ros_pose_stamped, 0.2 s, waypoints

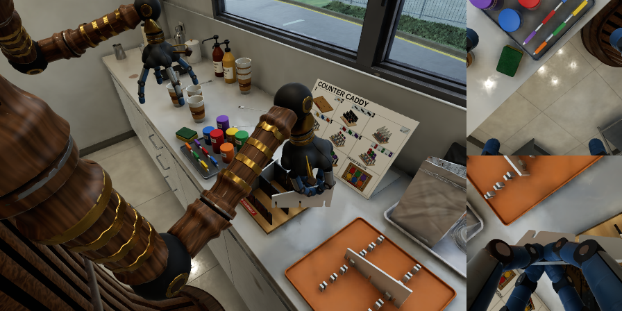R 596 -152 1068, 21 -16 -97, -13 97 -19, 5, tips 0 -12 178, 11 -1 177, -1 13 177, -12 2 178. L 443 465 1182, 0 0 -100, 0 -100 0, 195, tips 0 110 179, 110 0 179, 0 -110 179, -110 0 179. Base. Camera 174 -486 1641, 36 67 -65, 84 -54 -9
right_pose: {position: {x: 0.5958, y: -0.1525, z: 1.0676}, orientation: {x: -0.074, y: 0.989, z: -0.087, w: 0.099}}
right_gripper: {position: 0.0050}
right_thumb: {thumb_x: 0.0000, thumb_y: -0.0116, thumb_z: 0.1776}
right_index: {index_x: 0.0113, index_y: -0.0011, index_z: 0.1768}
right_middle: {middle_x: -0.0012, middle_y: 0.0130, middle_z: 0.1775}
right_ring: {ring_x: -0.0123, ring_y: 0.0020, ring_z: 0.1780}
left_pose: {position: {x: 0.4427, y: 0.4648, z: 1.1820}, orientation: {x: 1.000, y: 0.000, z: -0.001, w: 0.001}}
left_gripper: {position: 0.1954}
left_thumb: {thumb_x: 0.0000, thumb_y: 0.1097, thumb_z: 0.1788}
left_index: {index_x: 0.1098, index_y: 0.0000, index_z: 0.1788}
left_middle: {middle_x: 0.0000, middle_y: -0.1097, middle_z: 0.1789}
left_ring: {ring_x: -0.1098, ring_y: 0.0000, ring_z: 0.1788}
base: {forward: 0.0000, left: 0.0000, turn_left: 0.000}

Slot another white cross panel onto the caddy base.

right_pose: {position: {x: 0.5992, y: -0.1121, z: 1.0717}, orientation: {x: -0.148, y: 0.980, z: -0.077, w: 0.106}}
right_gripper: {position: 0.0000}
right_thumb: {thumb_x: -0.0010, thumb_y: 0.0044, thumb_z: 0.1676}
right_index: {index_x: -0.0097, index_y: 0.0029, index_z: 0.1628}
right_middle: {middle_x: 0.0017, middle_y: -0.0100, middle_z: 0.1625}
right_ring: {ring_x: 0.0127, ring_y: -0.0049, ring_z: 0.1610}
left_pose: {position: {x: 0.4424, y: 0.4646, z: 1.1821}, orientation: {x: 1.000, y: 0.000, z: 0.000, w: 0.001}}
base: {forward: 0.0001, left: 0.0001, turn_left: 0.000}
